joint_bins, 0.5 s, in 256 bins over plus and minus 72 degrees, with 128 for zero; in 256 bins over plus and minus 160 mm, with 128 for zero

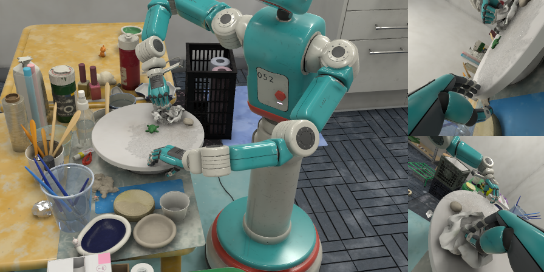R joints 66 107 -76 133 124 -29 -34, 271 -205 96, -6 31 -95, 80 59 14, 0, tips 12 27 81, 11 36 81, 4 30 42, -7 28 37, -14 27 33. L joints 67 3 -41 55 93 -63 -73, 446 -87 75, 9 -49 -86, 3 87 -49, 31, tips 10 -11 82, 14 -52 83, 2 -52 83, -8 -52 80, -19 -52 72. Torso joints 114. Camera 1139 474 793, -68 -45 -58, -57 82 4

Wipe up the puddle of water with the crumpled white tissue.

137 120 124 95 150 105 99 0 128 128 128 128 128 128 128 128 128 128 128 128 128 128 128 128 128 128 129 128 128 129 113 128 128 128 128 128 128 129 129 127 128 128 128 128 128 128 128
